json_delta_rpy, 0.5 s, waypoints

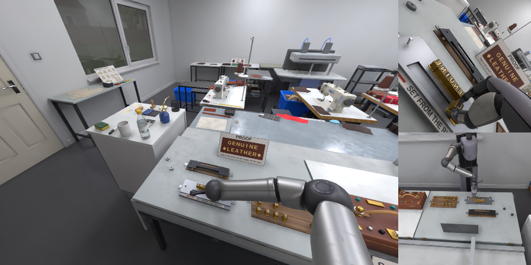R 528 -71 50, 0 -2 -100, 97 -24 1, 5, tips 14 25 104, 14 49 106, 6 38 53, -9 36 47. Base. Camera 140 -2 671, 82 0 -57, 0 -100 0

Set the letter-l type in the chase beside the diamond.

{"arm": {"position": {"x": -1.6, "y": -4.2, "z": -10.4}, "rotation": {"roll": 0.0, "pitch": 1.5, "yaw": -2.5}, "grip": 0.00, "thumb": {"thumb_x": 0.8, "thumb_y": 11.1, "thumb_z": -3.3}, "index": {"index_x": 1.0, "index_y": -10.1, "index_z": -3.2}, "middle": {"middle_x": 0.0, "middle_y": 0.0, "middle_z": -0.1}, "ring": {"ring_x": 0.0, "ring_y": -0.7, "ring_z": 0.4}}, "base": {"forward": 0.1, "left": 0.0, "turn_left": 0.0}}
